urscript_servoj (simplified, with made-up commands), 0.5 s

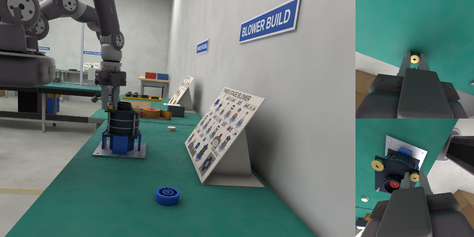R joints -34 16 40 104 -2 20 113, 329 -12 174, 1 -1 -100, -97 -23 0, 24. L joints 27 51 38 80 1 12 -26, 396 356 16, 0 0 -100, 3 -100 0, 24. Torso joints 806. Base. Camera 188 -964 326, 38 91 -18, 92 -37 9
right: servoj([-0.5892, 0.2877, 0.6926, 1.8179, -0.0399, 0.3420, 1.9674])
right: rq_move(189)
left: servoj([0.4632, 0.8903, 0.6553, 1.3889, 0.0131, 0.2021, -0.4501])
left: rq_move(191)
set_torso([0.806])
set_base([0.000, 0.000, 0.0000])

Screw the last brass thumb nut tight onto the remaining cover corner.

right: servoj([-0.5866, 0.2856, 0.6935, 1.8194, -0.0390, 0.3434, 2.0043])
right: rq_move(163)
left: servoj([0.4627, 0.8895, 0.6556, 1.3897, 0.0121, 0.2015, -0.4485])
left: rq_move(255)
set_base([0.000, 0.000, 0.0003])
